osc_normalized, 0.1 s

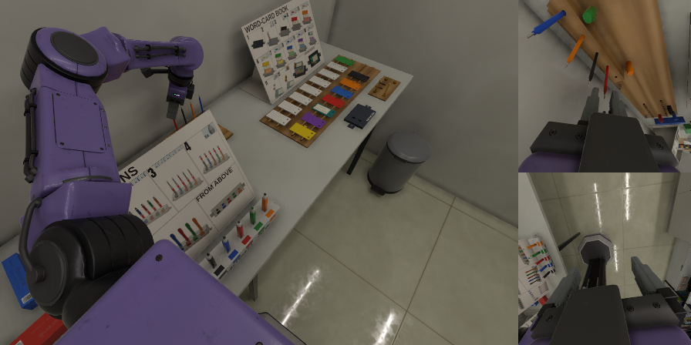R 380 -187 416, 0 0 -100, 0 -100 0, 94. L 454 643 138, -28 31 -91, -74 -67 0, 22. Base. Head 36 54. Camera 109 44 673, 48 35 -81, 59 -81 0

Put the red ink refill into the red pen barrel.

[0.000, 0.000, 0.000, 0.000, 0.000, 0.000, -1.00, -0.006, 0.007, -0.016, 0.000, 0.000, 0.000, 0.52, 0.000, 0.000, 0.000, 0.000, 0.000]
